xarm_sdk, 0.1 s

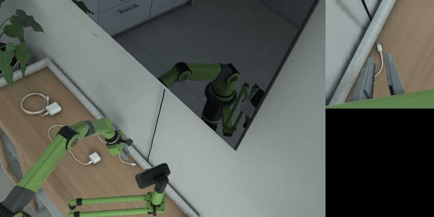R 440 -394 61, -5 -53 -85, -100 9 0, 22. Camera -551 -346 1637, 64 -10 -77, 4 -99 16
arm.set_servo_cartesian([440.0, -393.9, 60.9, 179.8, -31.9, -95.2])
arm.set_gripper_position(177)

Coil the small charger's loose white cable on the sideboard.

arm.set_servo_cartesian([440.2, -398.9, 45.8, 180.1, -32.0, -95.4])
